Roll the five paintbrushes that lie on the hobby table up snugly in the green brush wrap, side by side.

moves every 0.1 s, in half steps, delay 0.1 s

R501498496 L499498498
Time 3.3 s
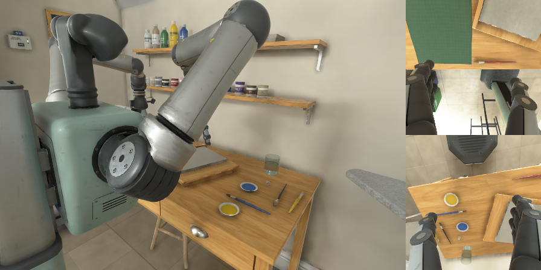C518 R490560444499600500427500568126t500425645i523574647m500574647r477574647e520478373 L418571523501600500573500432126t500576645i523426647m500426647r477426647e358482478

R514506493t500503500i500496500m500496500r500496500 Lt500496500i500504500m500504500r500504500
R537516485t500507500i500493500m500493500r500493500 L501498496t500493500i500508500m500508500r500508500
R561528475t500510500i500490500m500490500r500490500 Lt500490500i500510500m500510500r500510500
R577534467t500511500i500490500m500490500r500490500 Lt500489500i500510500m500510500r500510500
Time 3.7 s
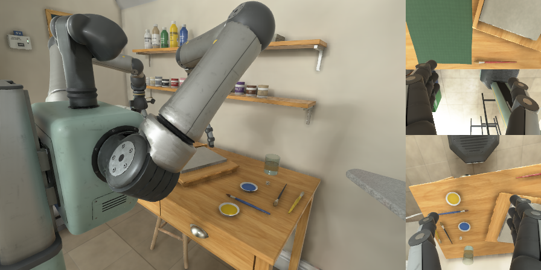C518 R495562442500600500427500568121t500429645i523568647m500568647r477568647e522479372 L418571523501600500573499432121t500571645i523432647m500432647r477432647e358482478

R586538466t500509500i500490500m500490500r500490500 Lt500490500i500510500m500510500r500510500
R588540466t500507499i500489499m500489499r500489499e536522464 Lt500492500i500511500m500511500r500511500
R588540466t500506499i500489499m500489499r500489499e532520464 Lt500494500i500511500m500511500r500511500
R586538466t500506500i500489500m500489500r500489500 Lt500494500i500511500m500511500r500511500
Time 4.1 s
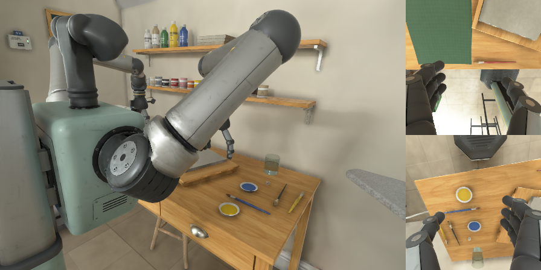C518 R515571435499600500427499568098t500440645i523555647m500555647r477555647e531484364 L418571523501600500573499432098t500560646i523444647m500444647r477444647e358482478

R586538466t500507500i500490500m500490500r500490500 Lt500494500i500511500m500511500r500511500
R588540466t500508499i500489500m500489500r500489500 Lt500493499i500511500m500511500r500511500
R588540466t500509500i500488500m500488500r500488500 Lt500492499i500511500m500511500r500511500
R588540466t500510500i500488500m500488500r500488500e521524476 Lt500491500i500512500m500512500r500512500
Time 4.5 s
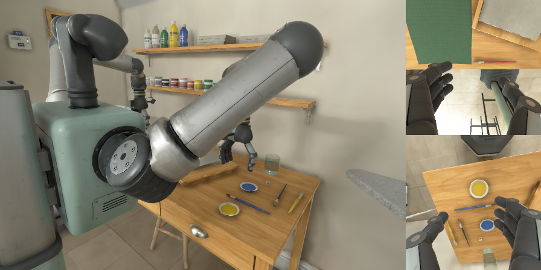C518 R534580429499600500427499568078t500447645i523543646m500543646r477543646e539490356 L418571523501600500573499432078t500553645i523457647m500457647r477457647e357482478

R588538466t500510500i500488500m500488500r500488500e518520479 Lt500490500i500512500m500512500r500512500
R586536468t500510500i500488500m500488500r500488500 Lt500490500i500512500m500512500r500512500
R586538468499498498500t500510500i500488500m500488500r500488500 Lt500490500i500511500m500511500r500511500
R586540466t500510500i500495500m500495500r500495500 Lt500490500i500506500m500506500r500506500
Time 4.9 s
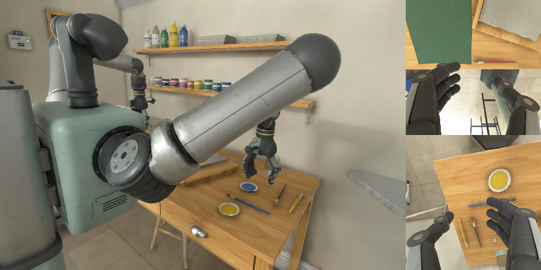C518 R553589422499600500427499568054t500457645i523529647m500529647r477529647e544496350 L418571523501600500573500432055t500543645i523471647m500471647r477471647e357482478

R588540466t500511500i500495500m500495500r500495500e525542487 Lt500489500i500504500m500504500r500504500
R586538466t500512500i500497500m500497500r500497500e525542492 Lt500488500
R586538468t500512500e520538497 Lt500491500
R584538469t500504499i500497500m500497500r500497500e521542499 Lt500491498i500506499m500506499r500506499
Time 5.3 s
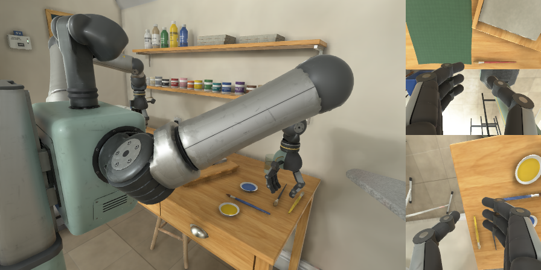C518 R573598415499600500426499568037t500469645i523523646m500523646r477523646e549504347 L418571523501600500573500432038t500532645i523476647m500476647r477476647e357482478

R586540466t500514496i500491498m500491498r500491498e520544504 Lt500498500i500501500m500501500r500501500
R586538468t500503500i500499500m500499500r500499500e518544509 Lt500497500
R586538468t500504500i500499500m500499500r500499500e516544516 Lt500498500i500498500m500498500r500498500
R586538468t500499501i500504501m500504501r500504501e514542523
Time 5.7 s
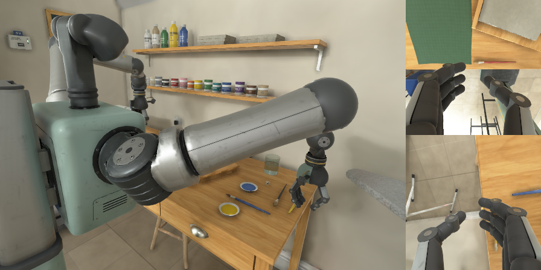C518 R592607408499600500427499568023t500477644i523518646m500518646r477518646e553513348 L418571523501600500573500432032t500527645i523478647m500478647r477478647e357482478

R584538469e512546530
R583536470e511552538 Lt500499500
R573532473e508552542
R559524480
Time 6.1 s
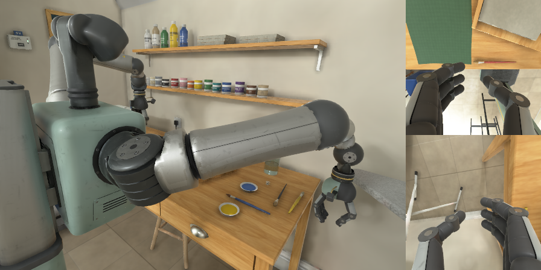C518 R611616402499600500427499568026t500477644i523521647m500521647r477521647e556524354 L418571523501600500573500432031t500526645i523477647m500477647r477477647e357482478

R537516485
hold
hold
R497496499
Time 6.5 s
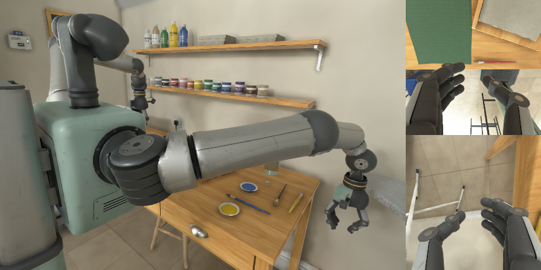C518 R618619400499600500427499568026t500477644i523521647m500521647r477521647e557529360 L418571523501600500573500432031t500525645i523477647m500477647r477477647e357482478

R497498499499500498500
hold
hold
L496498499
L492498501499496498500
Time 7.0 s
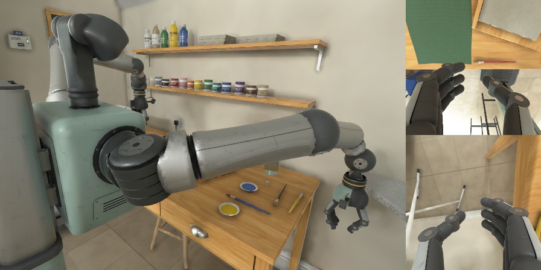C518 R618619400500600500427500568026t500477644i523521647m500521647r477521647e557529360 L418571523501600500573500432031t500525645i523477647m500477647r477477647e357482478

L488498502501492497500
L484498503501490497500
L478500503499486496500
L474500505498482494500e477508495
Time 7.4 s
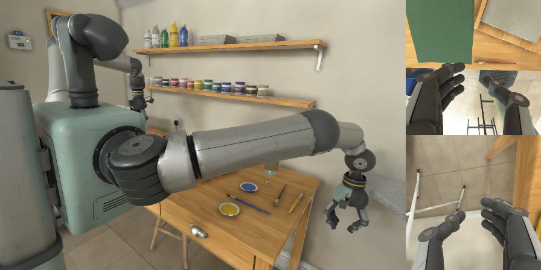C518 R618619400500600500427500568026t500477644i523521647m500521647r477521647e557529360 L416570524502600500576499435031t500525645i523477647m500477647r477477647e355483477

L472502503499480492500e472510493
L467504503499478492500e466516493
L465506503497474492500e465520495
L465510502495472491500e461524497
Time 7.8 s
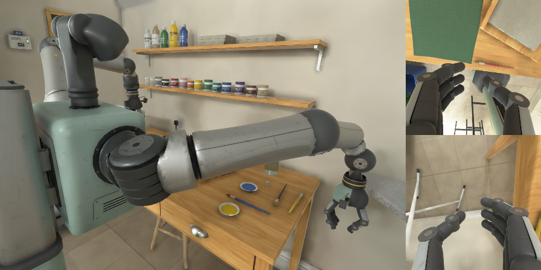C518 R618619400500600500427500568026t500477644i523521647m500521647r477521647e557529360 L410571525508600500585494447031t500525645i523477647m500477647r477477647e347486476

L466514499494470489500e456530496
L468518498494468487500e456534496
L469522496492468488500
L474526492489468487500
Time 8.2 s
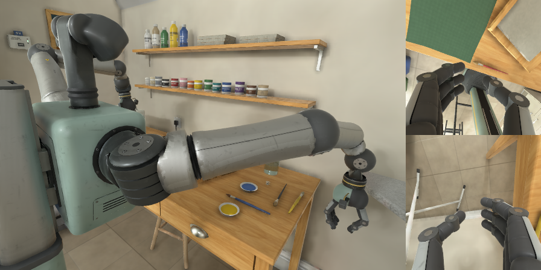C518 R618619400500600500427500568027t500477644i523521647m500521647r477521647e557529360 L403574525516599498594484469031t500525645i523477647m500477647r477477647e337493474

L481532488487466486500
L488536485485468486500
L496538482483468487500
L506540479481470488500e472562510
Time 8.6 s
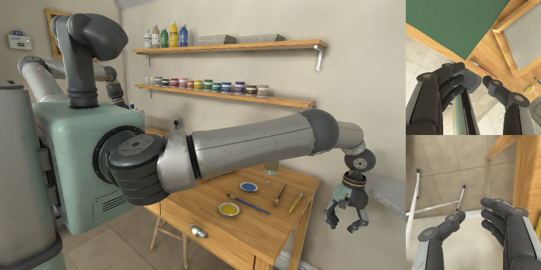C518 R618619400500600500427500568027t500477644i523521647m500521647r477521647e557529360 L399581523528596493596472495031t500525645i523477647m500477647r477477647e326505473

L517542475479472488500e478568516
L526544472476474487500e483572518
R499498498 L538542468477476489500e489574523
L547538465476480491500e495574529
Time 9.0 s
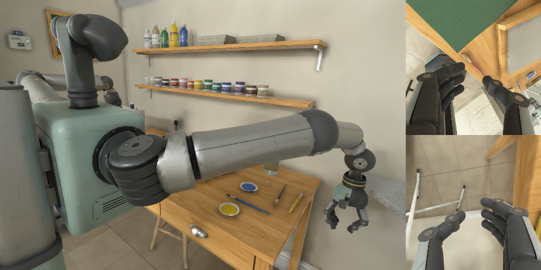C518 R618619400500600500427500568027t500477644i523521647m500521647r477521647e557529360 L403591518540591485591464521031t500525645i523477647m500477647r477477647e321519475

L555534462476482491500e507572532
L564532459475484494500e515570537
L569526455475488496500e527566542
L570520453478492499500e534558543
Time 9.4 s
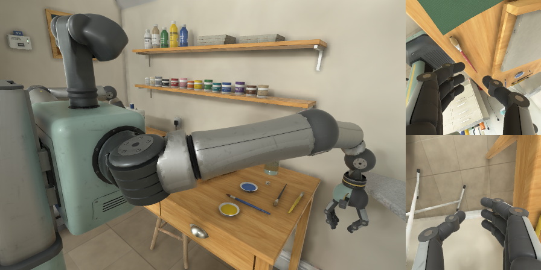C518 R618619400500600500427500568027t500477644i523521647m500521647r477521647e557529360 L416599510548584475584464541031t500525645i523477647m500477647r477477647e321534482

L574516449479494501500
L573512447480494505500
Re498502507 L568506447484496508500e554530545
L566502446486498509500e558520546
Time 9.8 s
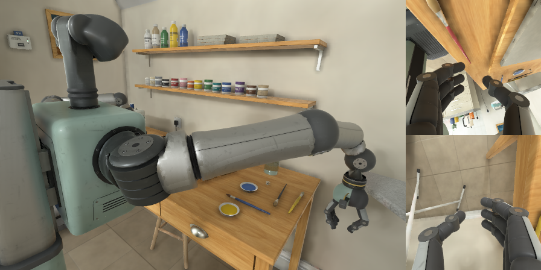C518 R618619400500600500427500568027t500477644i523521647m500521647r477521647e557529360 L432603500548580464582473550031t500525645i523477647m500477647r477477647e330545491

L566498446489500512500e567506549
L556500447493500515500e568498544
L547496452495500516500e568490538
L538496457500498517500e565484535
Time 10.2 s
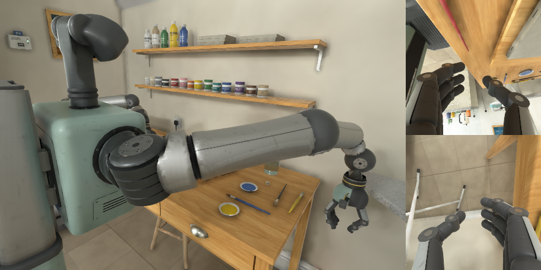C518 R618619400500600500427500568027t500477644i523521647m500521647r477521647e556529360 L446604488541581458584485553031t500525645i523477647m500477647r477477647e343547501

L532496464504498518500e564472531
L525498468504498518500e560464526
L517498475506496519500e559458518
L510498480511494520500e555452513
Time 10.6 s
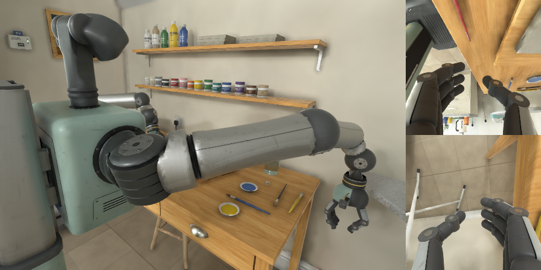C518 R618619400500600500427500568027t500477644i523521647m500521647r477521647e557529360 L453604480530586459584496554031t500525645i523477647m500477647r477477647e356541507

L506498487513494519500e554450509
L502496493515494518500e551450506
L499496498517492518500e547450503
L495496504516490516500e541448496
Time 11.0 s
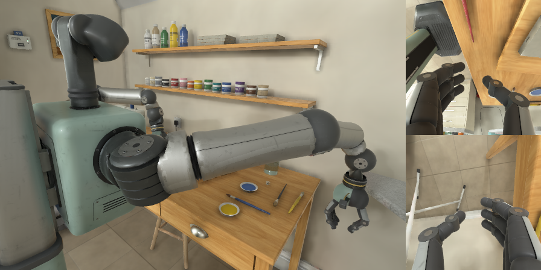C518 R618619400500600500427500568027t500477644i523521647m500521647r477521647e557529359 L455603477519593468581503558031t500525645i523477647m500477647r477477647e367531509

L492496509516490516500e537452496
L489494512517490513500e533452491
L489494512517490511500e528456490
L490492514516490509500e526458489
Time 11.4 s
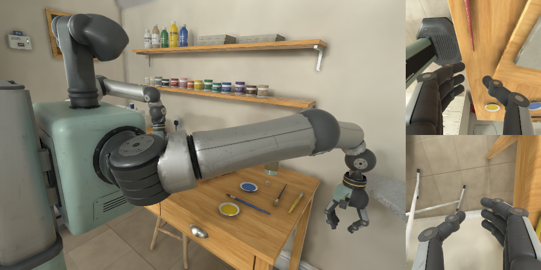C518 R618619400500600500427500568027t500477644i523521647m500521647r477521647e557529359 L453603479509598482576505565031t500525645i523477647m500477647r477477647e375520508

L488492515514490510500e523460488
L488492515513490508500e519464487
L490492514511492507500e516474490
L492492513510492505500e514476491
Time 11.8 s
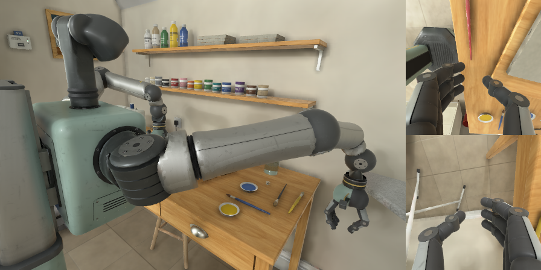C518 R618619400500600500427500568027t500477644i523521647m500521647r477521647e557529359 L451602483503600493570503571031t500525645i523477647m500477647r477477647e379511505

L491494511508494504500e512480492
L492496507507496502500e508484493
L495496504504498501500
hold
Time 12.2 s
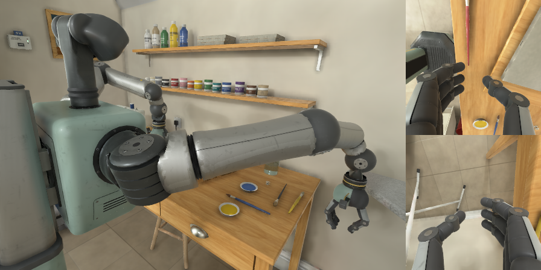C518 R618619400500600500427500568027t500477644i523521647m500521647r477521647e557529359 L450600486500600499567500574031t500525645i523477647m500477647r477477647e380506503

hold
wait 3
L496498499
hold
hold
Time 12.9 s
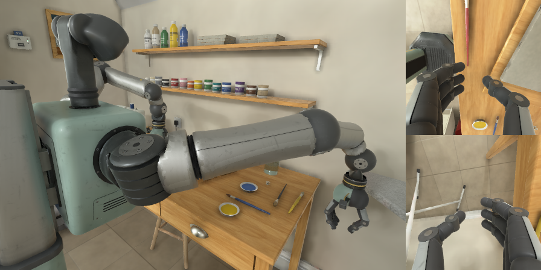C518 R618619400500600500427500568027t500477644i523521647m500521647r477521647e557529359 L449600486500600500567500574031t500525645i523477647m500477647r477477647e380506503

hold
L491520505
L482542510
L479546513501498502500
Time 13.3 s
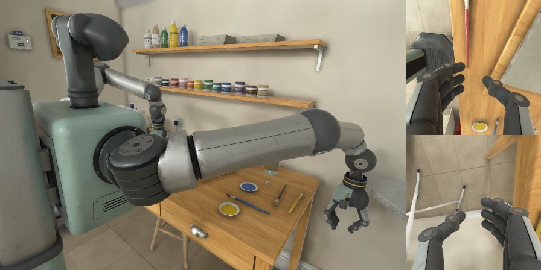C518 R618619399500600500427500568027t500477644i523521647m500521647r477521647e557529359 L448603487500600500567500574031t500525645i523477647m500477647r477477647e380507503

L483538512
L489522506
hold
hold
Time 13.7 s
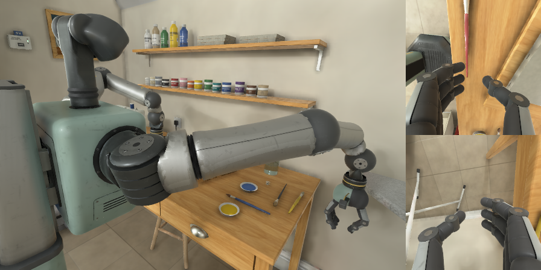C518 R618619400500600500427500568027t500477644i523521647m500521647r477521647e557529359 L446610489499600500566500575031t500525645i523477647m500477647r477477647e379512505

hold
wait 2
R496498499
R495496498
R495496498
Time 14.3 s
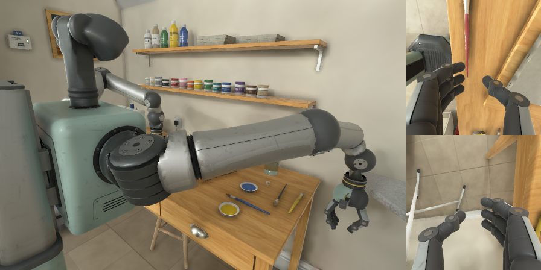C518 R618619400500600500427500568027t500477644i523521647m500521647r477521647e557529359 L446610489499600500566500575031t500525645i523477647m500477647r477477647e379512505

hold
hold
hold
B502503501
B508512503
